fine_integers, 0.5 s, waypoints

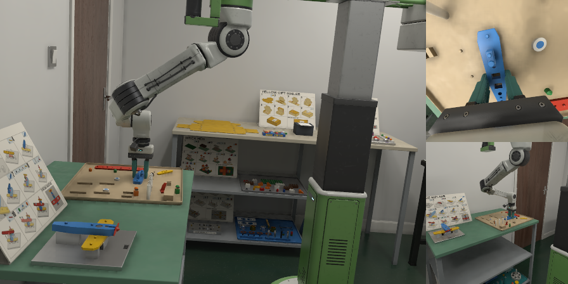R 634 -236 17, -1 0 -100, 100 2 -1, 35. Base. Camera 383 1546 528, -2 -98 -20, -100 0 7
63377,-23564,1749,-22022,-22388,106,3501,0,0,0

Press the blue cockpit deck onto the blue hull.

64620,-20474,4717,-21189,-23205,109,18,-8,-1,3
